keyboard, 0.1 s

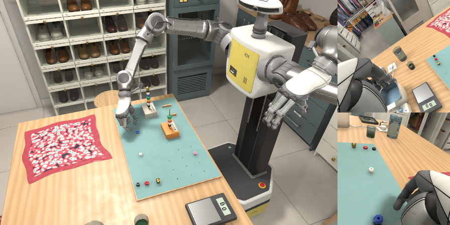R -177 847 955, 32 94 -13, -38 0 -93, 17, tips 16 27 122, 17 75 124, 7 47 80, -11 44 71. L 330 473 583, 0 100 0, 92 0 40, 104, tips 9 10 133, 25 -112 135, 6 -113 135, -11 -113 131. Base. Camera 888, 0 62 78, 100 1 0

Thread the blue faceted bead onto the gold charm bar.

R> d6 f3 s3
